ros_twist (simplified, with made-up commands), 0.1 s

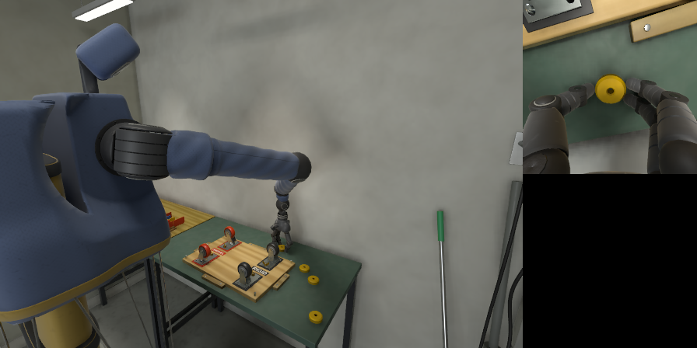R 891 -109 23, 0 0 -100, 27 96 0, 51, tips 0 -38 176, 15 36 178, -15 36 178. Base. Camera -248 -880 826, 75 61 -26, 63 -78 -1

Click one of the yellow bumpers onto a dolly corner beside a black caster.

twist: {linear: {x: 0.000, y: 0.000, z: 0.000}, angular: {x: 0.00, y: 0.00, z: 0.00}}
gripper: {position: 0.041}
thumb: {thumb_x: 0.000, thumb_y: 0.036, thumb_z: 0.000}
index: {index_x: 0.000, index_y: -0.032, index_z: 0.000}
middle: {middle_x: 0.000, middle_y: -0.034, middle_z: 0.000}
cmd_vel: {linear: {x: 0.000, y: 0.000}, angular: {z: 0.00}}
